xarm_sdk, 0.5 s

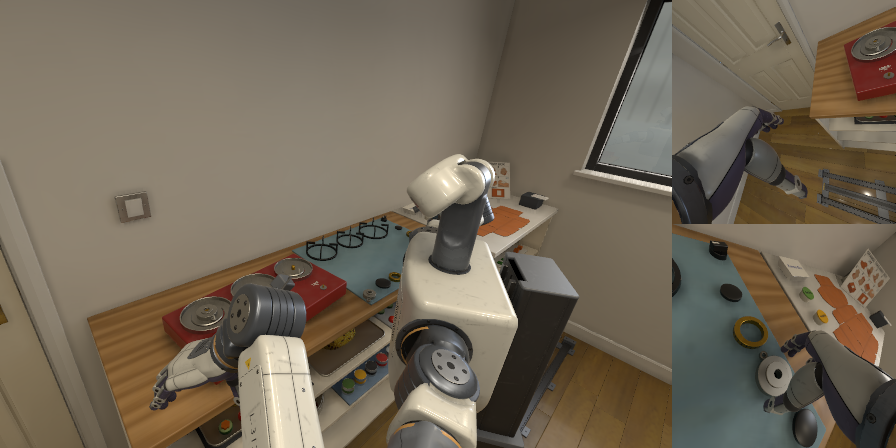R -1 -916 38, 0 0 -100, -3 -100 0, 80, tips 15 -1 125, 24 94 126, 6 95 125, -10 40 66, -21 39 60. L 399 301 291, 0 0 -100, -100 0 0, 96, tips 15 12 123, 21 -106 124, 4 -106 125, -13 -107 122, -28 -104 102. Base. Camera 163 598 754, 18 -89 -42, -97 -22 6
right.set_servo_cartesian([-1.2, -916.4, 38.1, 179.9, -0.2, -1.7])
right.set_gripper_position(712)
right.move_thumb(14.9, -1.1, 124.8)
right.move_index(24.0, 93.9, 125.8)
right.move_middle(6.3, 94.8, 125.5)
right.move_ring(-9.6, 40.1, 66.2)
right.move_little(-21.4, 39.5, 59.7)
left.set_servo_cartesian([399.5, 300.9, 291.3, 180.0, -0.1, -89.9])
left.set_gripper_position(850)
left.move_thumb(15.1, 12.0, 123.1)
left.move_index(21.1, -105.7, 124.2)
left.move_middle(4.0, -106.2, 125.3)
left.move_ring(-12.5, -106.9, 121.5)
left.move_little(-28.1, -104.4, 102.2)
base.move(0.0, 0.0, 0.0)

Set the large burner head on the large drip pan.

right.set_servo_cartesian([-0.9, -917.2, 23.9, 180.1, 0.3, -1.7])
right.set_gripper_position(512)
right.move_thumb(14.9, 12.4, 124.7)
right.move_index(23.0, 83.7, 125.7)
right.move_middle(6.3, 82.5, 124.5)
right.move_ring(-9.6, 40.1, 65.6)
right.move_little(-20.9, 39.5, 59.0)
left.set_servo_cartesian([399.5, 300.6, 291.4, 180.0, 0.0, -89.9])
